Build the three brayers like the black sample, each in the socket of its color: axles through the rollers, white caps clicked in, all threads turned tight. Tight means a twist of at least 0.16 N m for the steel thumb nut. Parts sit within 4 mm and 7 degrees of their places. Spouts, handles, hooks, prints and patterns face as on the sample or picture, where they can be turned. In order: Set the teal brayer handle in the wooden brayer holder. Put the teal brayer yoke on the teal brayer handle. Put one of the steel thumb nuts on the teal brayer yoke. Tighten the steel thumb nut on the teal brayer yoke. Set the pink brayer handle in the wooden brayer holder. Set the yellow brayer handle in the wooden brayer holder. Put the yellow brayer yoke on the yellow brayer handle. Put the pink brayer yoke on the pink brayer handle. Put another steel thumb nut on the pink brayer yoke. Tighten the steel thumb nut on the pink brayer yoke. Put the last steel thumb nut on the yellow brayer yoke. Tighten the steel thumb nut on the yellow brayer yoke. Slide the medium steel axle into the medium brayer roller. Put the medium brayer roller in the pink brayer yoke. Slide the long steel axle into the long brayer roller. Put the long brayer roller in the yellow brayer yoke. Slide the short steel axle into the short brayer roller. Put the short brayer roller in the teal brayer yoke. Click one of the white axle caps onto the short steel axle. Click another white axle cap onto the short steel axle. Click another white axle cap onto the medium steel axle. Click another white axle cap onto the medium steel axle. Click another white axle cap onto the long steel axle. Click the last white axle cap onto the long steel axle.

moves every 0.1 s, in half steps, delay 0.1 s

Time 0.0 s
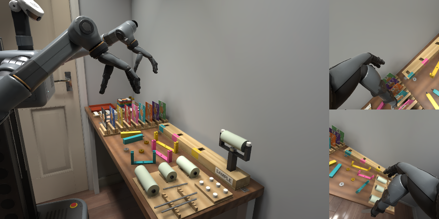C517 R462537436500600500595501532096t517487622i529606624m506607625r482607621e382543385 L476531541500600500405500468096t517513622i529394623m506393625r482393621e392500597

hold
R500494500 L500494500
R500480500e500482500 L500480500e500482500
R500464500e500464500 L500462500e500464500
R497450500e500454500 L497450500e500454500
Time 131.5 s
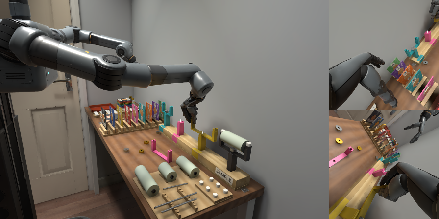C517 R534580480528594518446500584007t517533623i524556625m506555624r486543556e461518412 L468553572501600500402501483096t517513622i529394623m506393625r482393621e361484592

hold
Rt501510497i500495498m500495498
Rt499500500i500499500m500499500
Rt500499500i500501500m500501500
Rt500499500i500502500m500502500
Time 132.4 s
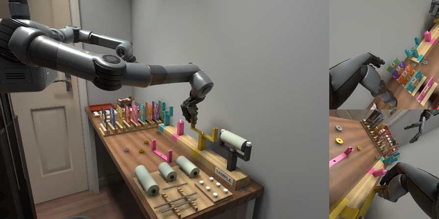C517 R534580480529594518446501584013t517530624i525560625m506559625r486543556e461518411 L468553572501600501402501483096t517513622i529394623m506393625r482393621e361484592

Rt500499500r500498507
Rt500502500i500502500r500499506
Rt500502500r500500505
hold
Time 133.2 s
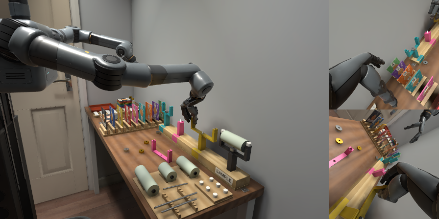C517 R534579480529594518446501584025t517526624i525567625m506568625r487540566e461518411 L468553572501600500402501483096t517513622i529394623m506393625r482393621e361484592

R495470494
R485468484498500499500
R468476469494500498500
R453492453492500497500e480498411
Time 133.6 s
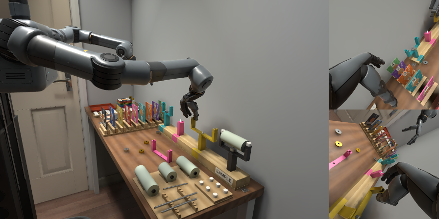C517 R532573477529594517446502584040t517519624i526575625m506575625r487540566e460517402 L468553572501600500402501483096t517513622i529394623m506393625r482393621e361484592

R440512439494500495500e472502403
R435528436492500494500e462504406
R434540437492498494500e460502416
R440554444491498496500
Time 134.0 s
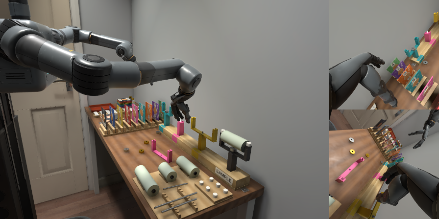C517 R520576465534594511446509584040t517519624i526575625m506575625r487540566e453517382 L468553572501600500402501483096t517513622i529394623m506393625r482393621e361484592

R448562450491500496500
R458568459491500496500
R468570469494500495500
R481556481495500496500
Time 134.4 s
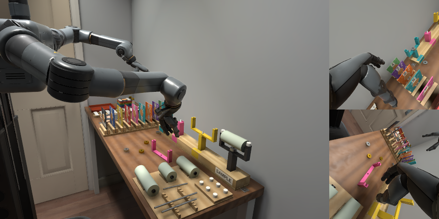C517 R509590454537593505447517583040t517519624i526575625m506575625r487540566e446520373 L468553572501600500402501483096t517513622i529394623m506393625r482393621e361484592

R490538490497498498500
R497518498
R498506499498500499500
hold
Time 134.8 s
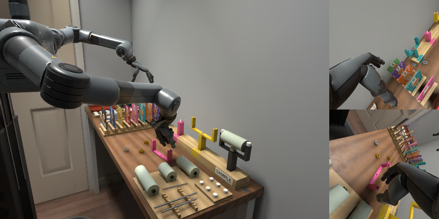C517 R508597452538592504446519582040t517519624i526575625m506575625r487540566e445521373 L468553572501600500402501483096t517513622i529394623m506393625r482393621e361484592

hold
hold
hold
R500506500
R499514502
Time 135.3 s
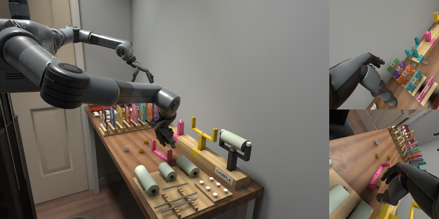C517 R508597452539592503447520582040t517519624i526575625m506575625r487540566e445521373 L468553572501600501402501483096t517513622i529394623m506393625r482393621e361484592

R499526502
R500532503
R502536501502500501500
R500532500
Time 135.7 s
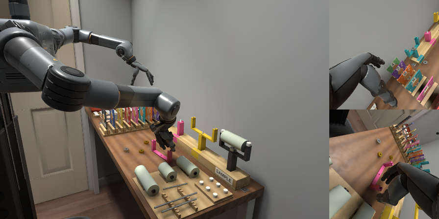C517 R508603453539592503447519582040t517519624i526575625m506575625r487540566e445525375 L468553572501600501402501483096t517513622i529394623m506393625r482393621e361484592

R498524499
R498514499
R500506500
hold
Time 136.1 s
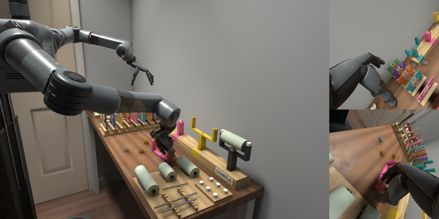C517 R508607452538592504446519582040t517519624i526575625m506575625r487540566e445526376 L468553572501600501402501483096t517513622i529394623m506393625r482393621e361484592

hold
R500500500
hold
Rt500506500i500495500m500494500
hold
Rt500506500i499495500m500494500
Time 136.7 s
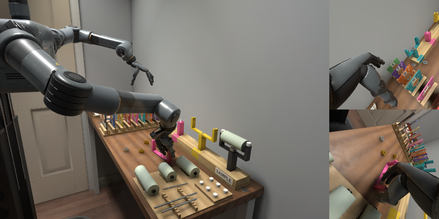C517 R508607453538592504446519582033t517522624i526572625m506571625r487540566e445526376 L468553572501600501402501483096t517513622i529394623m506393625r482393621e361484592

Rt500505500i499494500m500494500
Rt500504500m500494500
Rt500504500i499494500m500494500
Rt500504500i499494500m500494500
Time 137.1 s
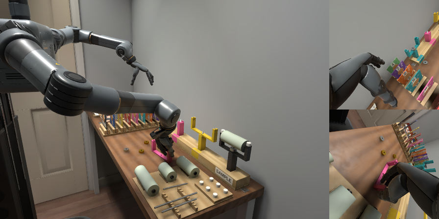C517 R508607453538592504446519582021t517527624i525566625m506564625r487540566e445526376 L468553572501600500402501483096t517513622i529394623m506393625r482393621e361484592

Rt500505500i499494500m500494500
Rt500505500i499494500m500494500
Rt500505500i499494500m500494500
Rt500503500i499494500
